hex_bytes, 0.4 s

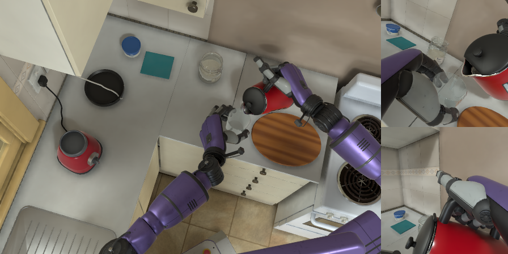R 352 1583 767, -73 63 26, -8 -46 88, 0, tips 114 168 139, 38 74 119, 9 77 111, -21 78 103, -52 86 108. L 297 1735 638, 68 60 42, 53 0 -85, 84, tips 26 -26 218, 37 -136 219, 7 -136 219, -22 -132 213, -48 -134 192. Camera 1820, 5 94 33, 100 -5 0

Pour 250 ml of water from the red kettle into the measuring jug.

800800800800800800FFF800800800800800800800800800800800800800800800800800800800800800969800800800800800800800800800800800800800800800
